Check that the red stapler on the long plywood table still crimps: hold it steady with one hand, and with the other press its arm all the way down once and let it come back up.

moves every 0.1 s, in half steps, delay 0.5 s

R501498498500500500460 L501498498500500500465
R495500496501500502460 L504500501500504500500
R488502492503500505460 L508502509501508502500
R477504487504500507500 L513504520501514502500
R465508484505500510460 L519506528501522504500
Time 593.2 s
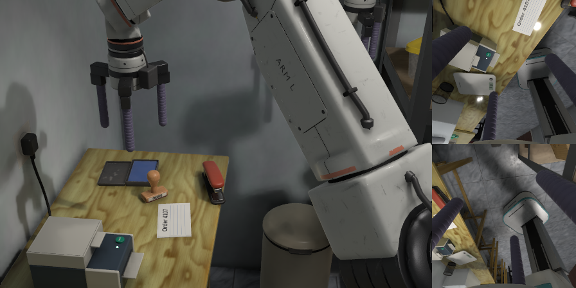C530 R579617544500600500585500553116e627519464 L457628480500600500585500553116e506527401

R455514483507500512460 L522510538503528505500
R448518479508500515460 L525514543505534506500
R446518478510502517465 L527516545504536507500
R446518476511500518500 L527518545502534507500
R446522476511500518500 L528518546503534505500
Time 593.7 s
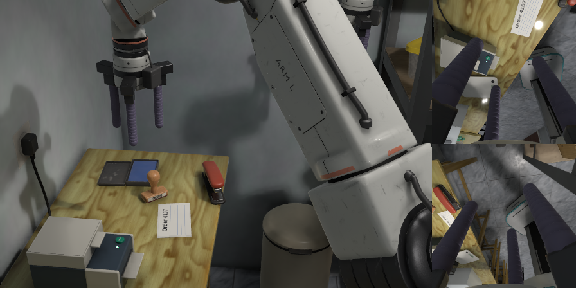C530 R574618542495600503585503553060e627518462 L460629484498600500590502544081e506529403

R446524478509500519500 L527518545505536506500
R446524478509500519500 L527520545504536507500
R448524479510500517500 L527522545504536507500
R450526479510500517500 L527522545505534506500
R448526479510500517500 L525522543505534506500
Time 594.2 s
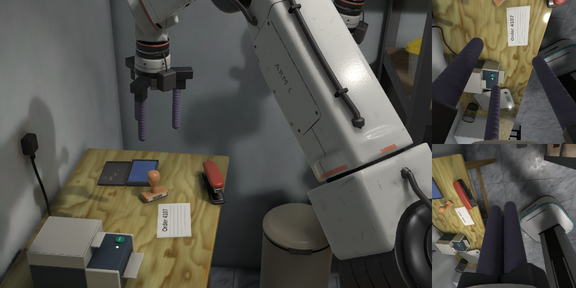C530 R557625535478597513584512554007e625516459 L468635499493600505599506509081e507534410

R450528479510502517500 L525524543504536507500
R450528477510500517500 L527524543504536507500
R450528477510500517500 L527524543505534506500
R452530480509500519500 L526526541503534505500
R454530480510500517500 L523528542505536506500
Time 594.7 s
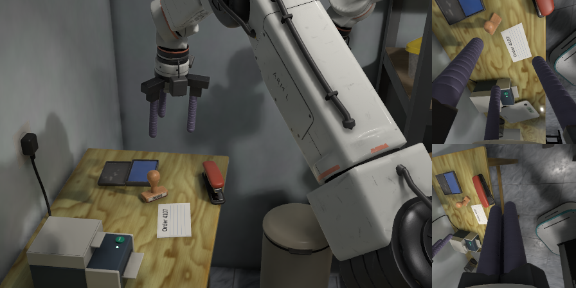C530 R544632531464591520581520555007e623517460 L474641511490599510597512478081e508540416

R454530480510500517500 L525528543504536507500
R452532480510500517500 L526530541504534507500
R454532480510500517500 L524530538505534506500
R456534481509500519500 L524532538505536506500
R457534481509502519500 L524532538505536506500
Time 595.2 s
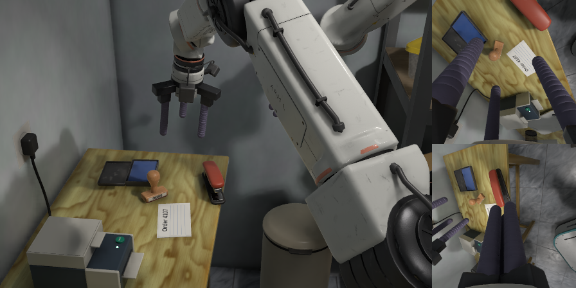C530 R530641526450582528578528556007e620521464 L481648523489598517583518447081e509549423

R457536481510502517500 L524534538504534507500
R457536481510500517500 L523536536504534507500
R459538482510500517500 L522538533505536506500
R461538483510500517500 L520538533505536506500
R467538484510500517500 L519536528503532505500
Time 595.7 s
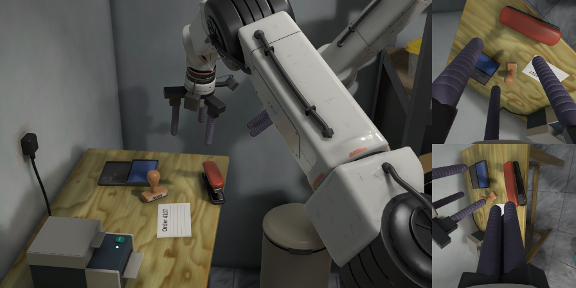C530 R517651521438570535573536558007e615530473 L488658535490597523559524423081e509560429

R473534486508500515500 L517534521503526505500
R482524491507500510500 L513526514503520505500
R488516492504500507500 L508516509503516503500
R493508494503500505500 L504506501
L501502498502502501500
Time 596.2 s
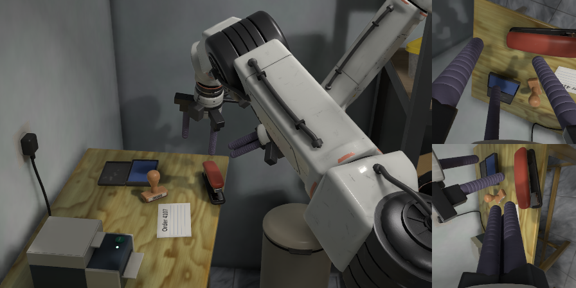C530 R505663516427555541567542562007e606544481 L493670545493596528527529408081e510574434

hold
hold
hold
hold
L501496496
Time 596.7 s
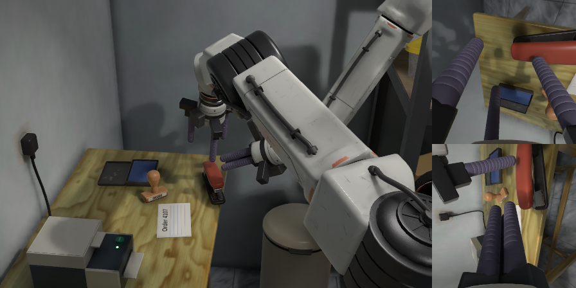C530 R503666515425550543565543563007e603551484 L495674547494595531517531406081e510579435

R501496498 L502494494
hold
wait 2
L501498496
hold
hold
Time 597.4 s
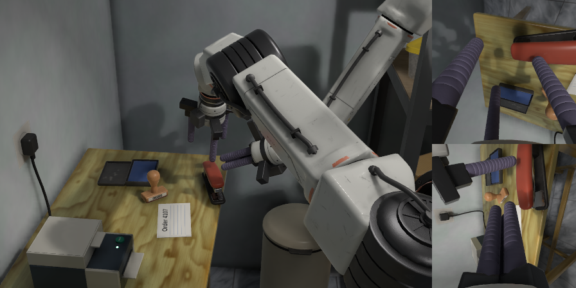C530 R503666515425550543565543563007e603550484 L495673547494595531517531407081e510578435

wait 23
R496500499 L499508498
R491506502 L498520499500502500500
R486514506 L499540498
R481518507 L499552498500500500482
R479518507 L501556496
R482516505 L501550498
R486512504 L502540499
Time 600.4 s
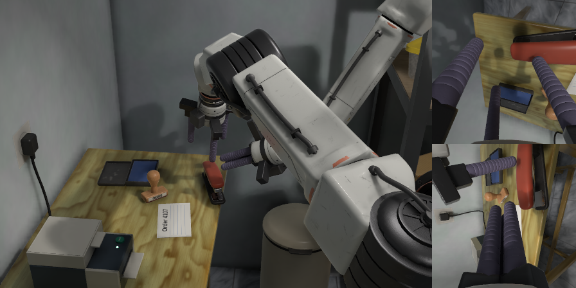C530 R502667515425550543565543563007e602551484 L495675547494595531517531407081e510580436

R491508504 L503528497
R496504501 L501516496
L501508496500500500477
R501500498 L501506496
R500500500 L501506496
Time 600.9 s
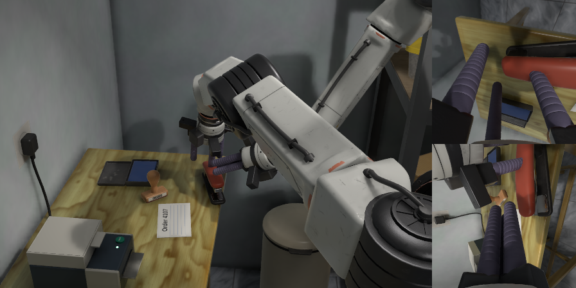C530 R497672518425550543565543563007e598557485 L494689547495595530517530406063e511592437

hold
hold
hold
hold
hold
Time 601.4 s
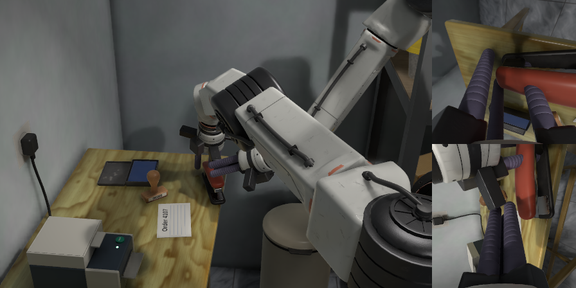C530 R496673518425550543565543563007e598558485 L495692547495595530517530406043e512594438

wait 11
R501504498
R501512498
R501520498
R501524496
R500526494
R500538492
R500540492
R500540492497500497500 L501506496500500500500
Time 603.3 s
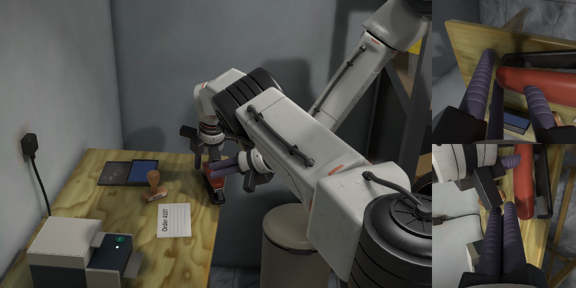C530 R496675518425550543565543563007e597561486 L495692547495595530517530406043e512594438

R498542491
R499542489
R498542491
R499544489
R498544491
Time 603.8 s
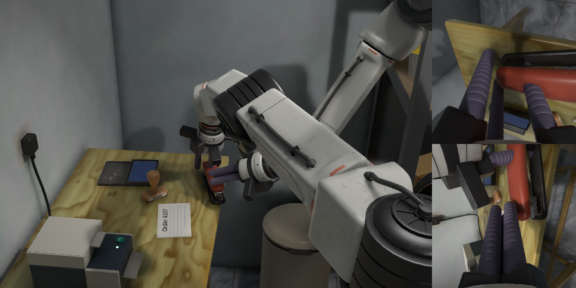C530 R496679517424548544564544563007e595564486 L495692547495595530517531406043e512595438

hold
R498546491
R498548491
hold
hold
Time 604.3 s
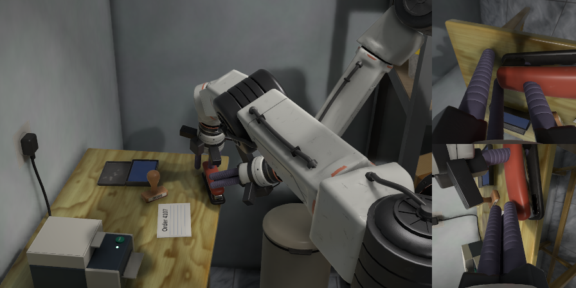C530 R496680517424547545564544563007e594566486 L495692547495595531517531407043e512596438

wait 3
R498546491
R498538491
R498528491
R498512493
R497500495
R497494495
R497486495 L501506496500500500525
R500482494
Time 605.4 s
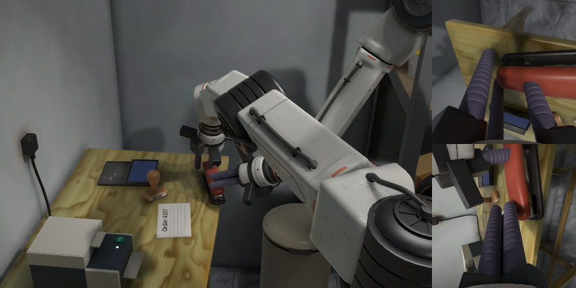C530 R496680517424547545565543563006e595565486 L495692547495595531516531406043e512595438

R502472492
R509462490 L499502496
R515460484 L494502492
R517460476 L492494491
R521460471 L494482492
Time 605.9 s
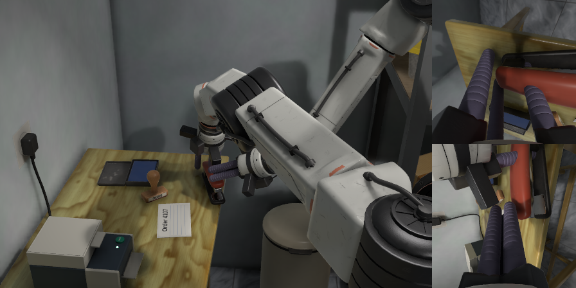C530 R496675517425550543565543562006e596560485 L495692547495595531517531406043e512594437

R525460470 L499458496
R527458472502500501540 L504438495
R524458474500500500540 L504422495
R522464473500500500540 L503414497500500500540
R519470478500500500540 L501414498500500500540
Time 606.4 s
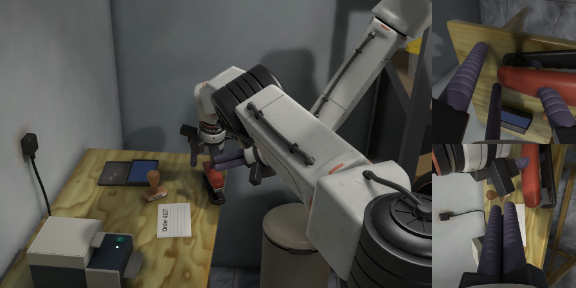C530 R500664513425550543565544562006e601549481 L494690547495595530517531406068e511592437

R513476483500500500540 L501422498498500499540
R508482488500500500540 L501440496498500499540
R507490491500500500540 L501460496500500500527
R504496495500500500526 L501480496
L501494498
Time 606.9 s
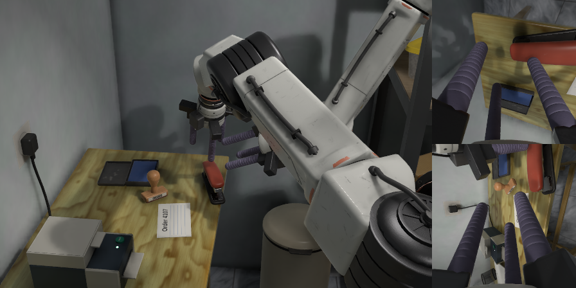C530 R507654506425550543565543563050e606538476 L495670547494595531516531407069e510576435

hold
hold
R501498498
hold
hold
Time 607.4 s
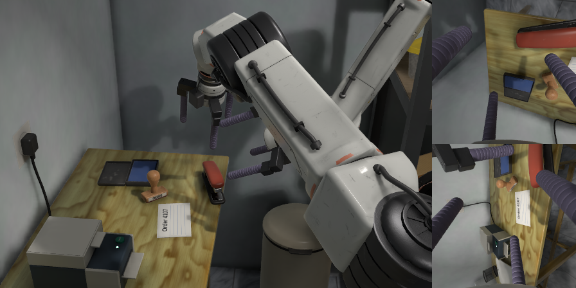C530 R508652504425550543565543562116e607536475 L494661547494595530517531406116e510571434

hold
hold
hold
hold
hold
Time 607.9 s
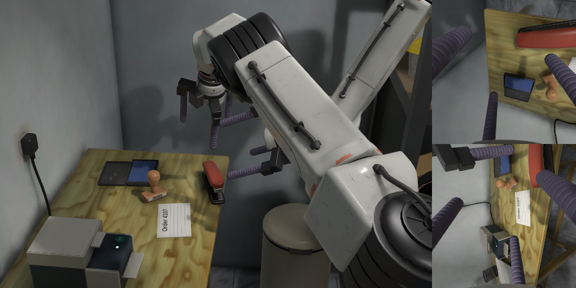C530 R508652504425550543565543562116e607536474 L494661547494595530516531406116e510572434

hold
hold
hold
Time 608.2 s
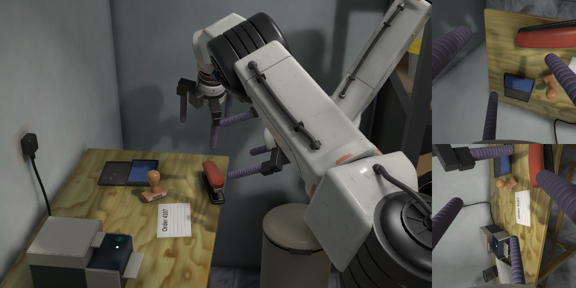C530 R508652504425550543565543562116e607536475 L494661547494595530517531406116e510572434

hold
hold
hold
hold
hold
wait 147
done
